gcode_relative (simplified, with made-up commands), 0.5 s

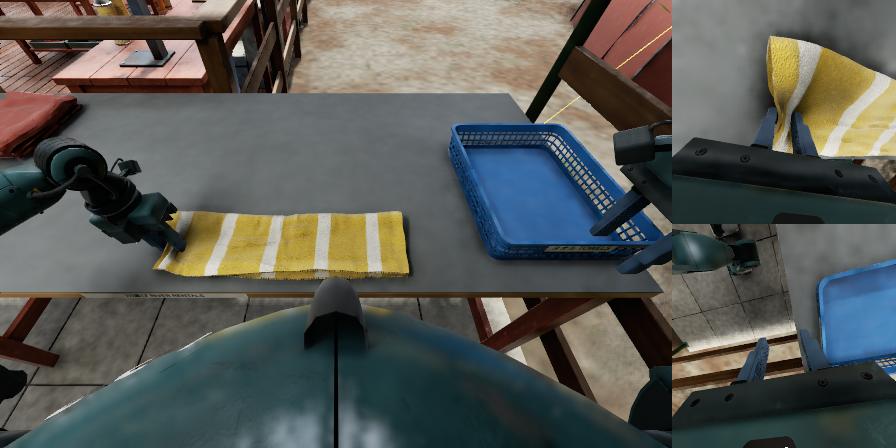R 290 -347 960, -1 0 -100, 100 1 -1, 45. L 399 318 796, 1 -18 -98, 0 -98 18, 21. Base. Head 0 52. Camera 104 0 1242, 62 0 -79, 0 -100 0

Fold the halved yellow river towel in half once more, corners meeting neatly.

T2 G91 G1 X1.1 Y0.1 Z0.5 A-0.5 B0.3 C-0.4 S5.3
